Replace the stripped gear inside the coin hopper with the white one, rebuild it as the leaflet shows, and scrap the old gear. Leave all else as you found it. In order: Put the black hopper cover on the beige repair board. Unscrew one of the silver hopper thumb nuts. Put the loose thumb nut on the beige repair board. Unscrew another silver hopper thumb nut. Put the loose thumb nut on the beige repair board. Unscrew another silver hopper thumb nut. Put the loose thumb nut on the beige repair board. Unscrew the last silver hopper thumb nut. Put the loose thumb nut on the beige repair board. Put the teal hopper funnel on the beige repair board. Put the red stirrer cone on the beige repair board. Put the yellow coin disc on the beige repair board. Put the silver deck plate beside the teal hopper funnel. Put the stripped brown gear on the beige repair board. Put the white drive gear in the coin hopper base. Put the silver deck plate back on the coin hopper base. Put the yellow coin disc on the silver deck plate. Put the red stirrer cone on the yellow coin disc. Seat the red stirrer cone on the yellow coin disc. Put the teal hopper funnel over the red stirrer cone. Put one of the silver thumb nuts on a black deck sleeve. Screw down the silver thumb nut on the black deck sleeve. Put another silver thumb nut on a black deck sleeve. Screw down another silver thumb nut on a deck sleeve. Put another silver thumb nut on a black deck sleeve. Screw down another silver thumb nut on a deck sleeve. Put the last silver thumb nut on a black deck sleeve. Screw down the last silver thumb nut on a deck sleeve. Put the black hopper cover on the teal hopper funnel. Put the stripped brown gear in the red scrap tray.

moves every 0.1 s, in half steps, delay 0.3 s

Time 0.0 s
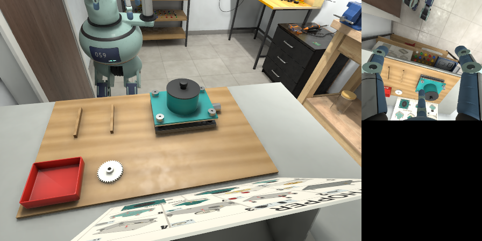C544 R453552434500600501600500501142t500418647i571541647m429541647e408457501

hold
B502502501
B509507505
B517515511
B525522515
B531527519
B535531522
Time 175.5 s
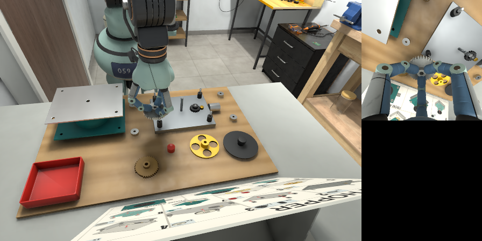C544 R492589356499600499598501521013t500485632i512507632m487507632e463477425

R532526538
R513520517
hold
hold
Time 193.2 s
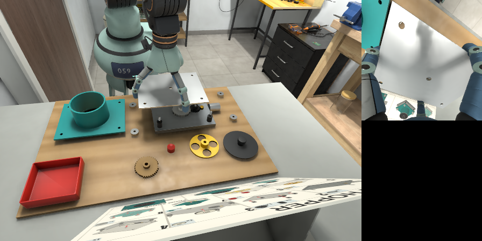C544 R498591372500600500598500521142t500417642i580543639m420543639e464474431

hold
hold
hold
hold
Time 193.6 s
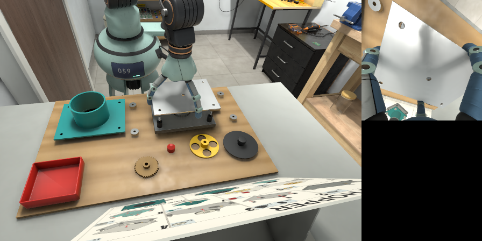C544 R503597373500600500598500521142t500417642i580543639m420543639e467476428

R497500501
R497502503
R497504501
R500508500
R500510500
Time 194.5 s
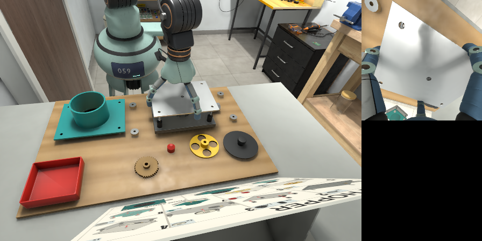C544 R502599373500600500598500521142t500417642i580543639m420543639e467477427

R500510500
R500510500
R500508500
R500508500
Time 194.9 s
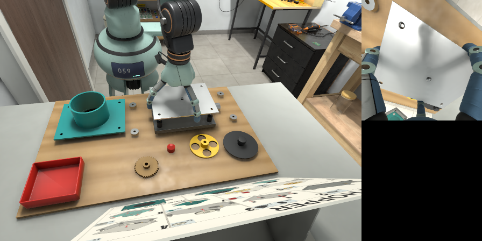C544 R502602373500600500598500521142t500417642i580543639m420543639e468478426

R500510500
R500510500
R500510500
R500510500
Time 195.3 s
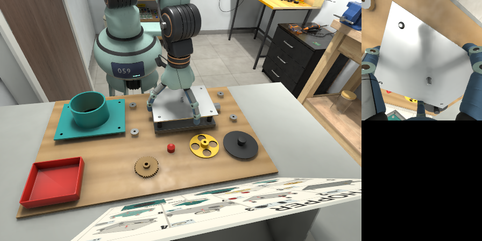C544 R502604373500600500598500521142t500417642i580543639m420543639e469479425

R500510500
R500508500
R500506500
hold
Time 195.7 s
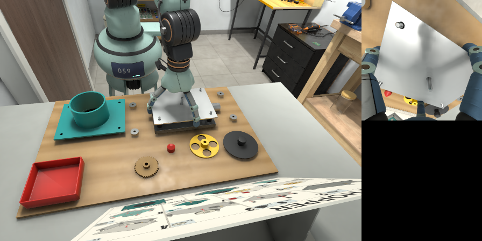C544 R502607373500600500598500521142t500417642i580543639m420543639e469480424

hold
R502504501t500511503i441480507m561479507
Rt500504501i480492508m521492508
Rt500499500i500501500m499501500
Rt500498499i502503499m498503499
Rt500497497i503504498m497503498
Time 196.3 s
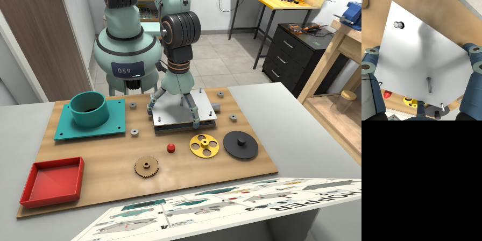C544 R502608373500600500598500521142t500416642i580542639m420542639e470481423

Rt500481486i510509493m490509493
Rt500480487i512511491m488511491
Rt500486492
R500498500i502502498m498502498
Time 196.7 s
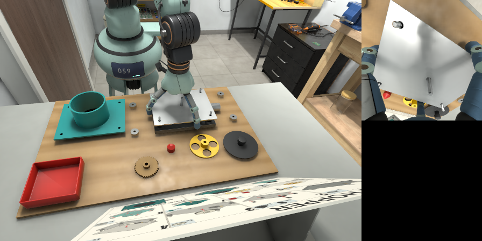C544 R502608373500600500598500521142t500412639i585546636m414546636e470481423

R498488499i498499502m503499502
R498478499m503499502
R499474502
R499474502t500505505i496498502m504498502
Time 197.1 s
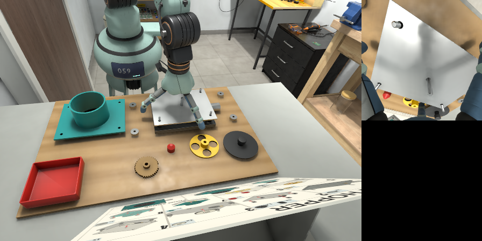C544 R502608373500600500598500521142t500394628i595555629m405555629e469481424

R500472500t500513511i490494507m511494508
R501472496i490494507m511493508
R504474495t500512509i490494508m510494508
R508476490t500511507i490494508m511493509
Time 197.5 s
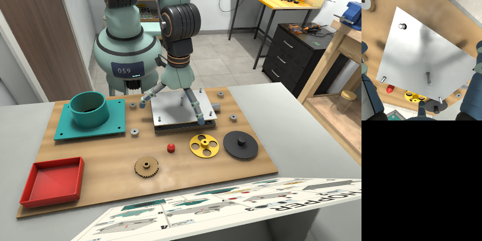C544 R502602374500600500598500521142t500396631i591553632m409553632e468478427

R509480486t500511507i489494508m510494508
R512484483t500509504i489493506m511493505
R513486481t500507502i489493504m513493503
R513490479t500506501i490495502m511494501
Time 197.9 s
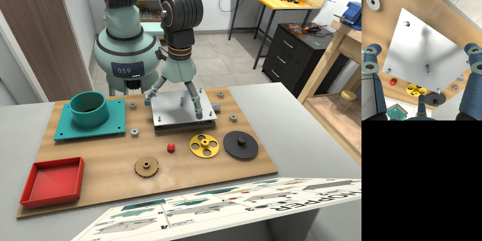C544 R503597372500600500598500521142t500410642i581546640m421546641e467477428

R513494479t500504500i488494501m510494500
R516494478t500505500i489494500m510494500
R516494478t500509500i490494500m510494500
R514496477t500510500i490494500m510494500
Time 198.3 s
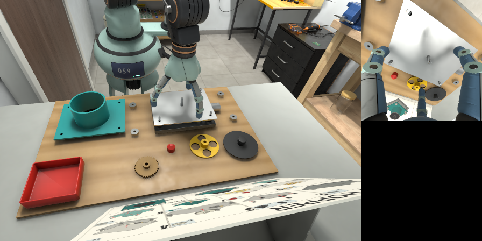C544 R506594368500600500598500521134t500422647i565538647m437536647e468478426

R514498477t500509500i490494500m510494500
R516498478t500508500i490494500m510494500
R516500478t500508500i490494500m510494500
R515500475t500509500i490494500m510494500
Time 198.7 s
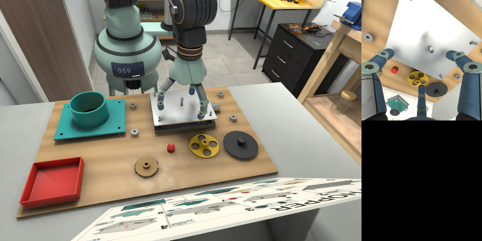C544 R509593363500600500598500521107t500433647i552530647m450529647e470481423

R515500475t500510500i490494500m510494500
R514500477t500510500i490494500m511494500
R516500478t500509500i489494500m511494500
R515502480t500511500i489494500m511494500
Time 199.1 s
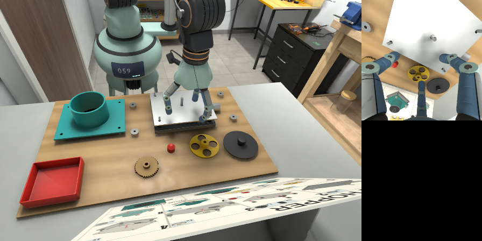C544 R512593358500600500598500521081t500444647i540523647m462522647e472485420

R514502477t500512500i489494500m505497500
R514502477t500512500i495497500m505497500
R514504477t500513500i496497500m504498500
R516506478t500510500i499499500m501499500
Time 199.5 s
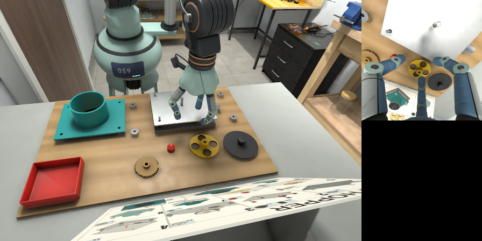C544 R516593353500600500598500521053t500457647i527516647m474515647e475489417

R516506478t500509497i487492495m513492495
R513508479t500504500i499499500m501500500
R513512479t500509497i491495496m510495496
R513514481t500501501i505503502m495503502
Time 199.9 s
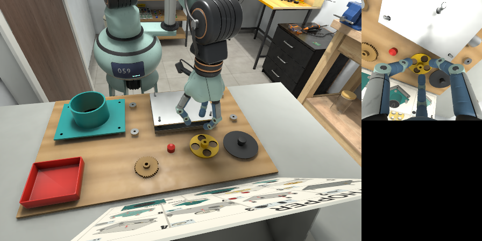C544 R519594348500600500598500521036t500472647i522513647m478512647e477494414

R512516483
R509520486
R505524491
R504524495
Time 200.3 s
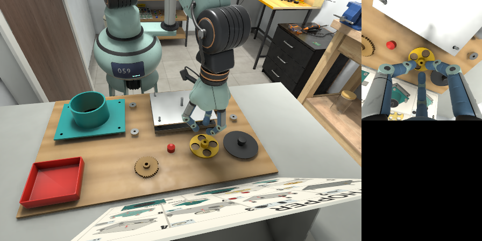C544 R522596343500600500598500521025t500478646i517510645m483510645e479500411

R501516498
R500506500
hold
hold
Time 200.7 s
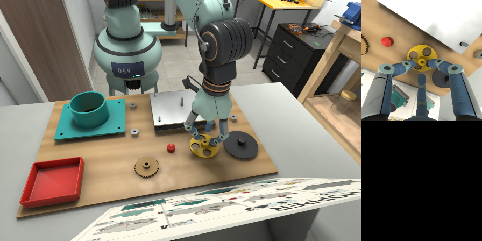C544 R523601342500600500598500521032t500476647i521512647m479512647e480503409

R502516501
R502532501
R502530501
R500520500
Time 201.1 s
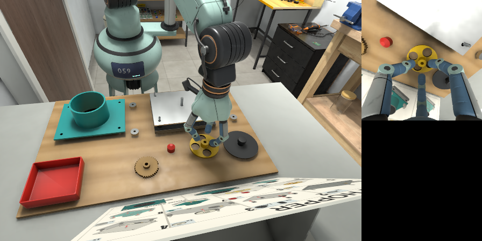C544 R523603342500600500598500521032t500476647i521512647m479512647e480504409

R500510500
hold
hold
Rt500505500i495497500m505497500
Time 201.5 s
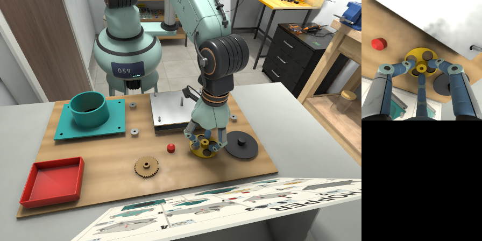C544 R523608342500600500598500521032t500476647i521512647m479512647e481506408

hold
Rt500505500i495497500m505497500
Rt500505500i495497500m505497500
Rt500505500i495497500m505497500
Rt500501500i497499500m505497500
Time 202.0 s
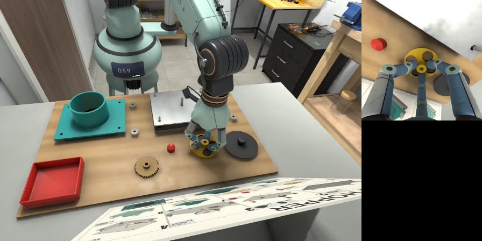C544 R523608342500600500598500521024t500480647i517510647m483510647e481506408

Rt500503498i495497497m505497497
Rt500507496i490494494m509495494
Rt500509495i488494493m511494493
Rt500507497i491495495m509495495
hold
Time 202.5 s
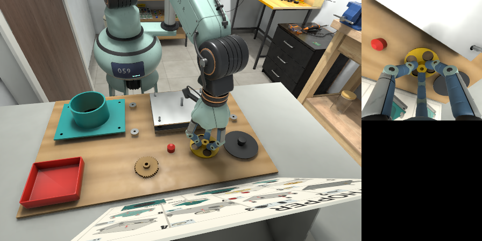C544 R523608342500600500598500521017t500483647i515508647m486508647e481506408

hold
R499488502
R499474502
R498450506
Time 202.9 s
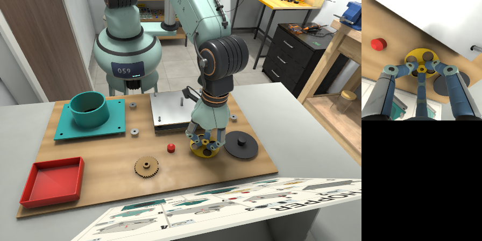C544 R523608342500600500598500521016t500483646i514508647m486507647e481506408

R494430513
R480418534
R468418557
R459442579
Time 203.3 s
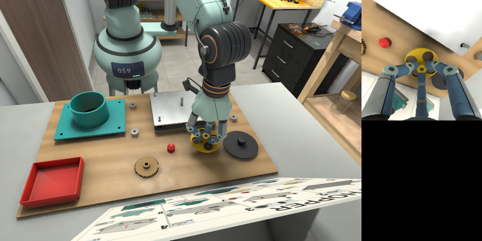C544 R523598343500600500598500521016t500483646i514508647m486507647e479500411

R453474592t500508497i489494495m511495495
R450492595t500509496i488493494m512494494
R451502589i488493493m512494493
R466516565t500509496
